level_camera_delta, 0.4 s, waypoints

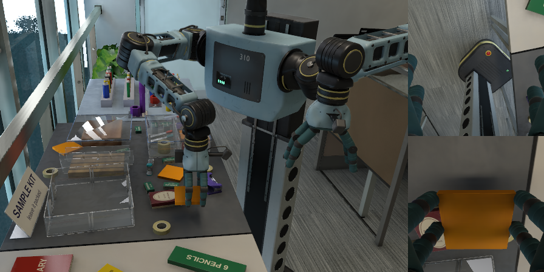R -3 571 872, 0 100 -1, 10 -1 -100, 71, tips 19 -43 131, 19 44 131, -19 44 131, -19 -43 131. L 262 388 730, -1 100 0, -100 -1 7, 112, tips 19 66 131, 19 -66 131, -19 -66 131, -19 66 131. Base. Camera 1451, 2 42 91, 100 -4 0

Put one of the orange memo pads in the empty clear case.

R350490514500492500486t500509500i500486500m500486500r500513500 L500500500 B500500500
